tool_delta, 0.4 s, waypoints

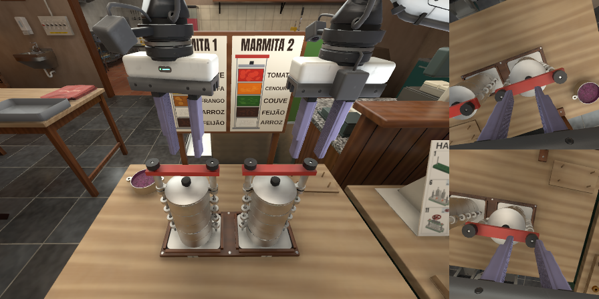R 167 212 275, 0 100 0, 100 0 1, 40. L -77 206 275, 0 100 0, -98 0 20, 40. Base. Head 0 37. Camera 547, 0 61 80, 100 0 0

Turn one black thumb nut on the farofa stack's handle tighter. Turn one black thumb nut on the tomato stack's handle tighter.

R499516501500500454500 L496477505501500401500 B500500500
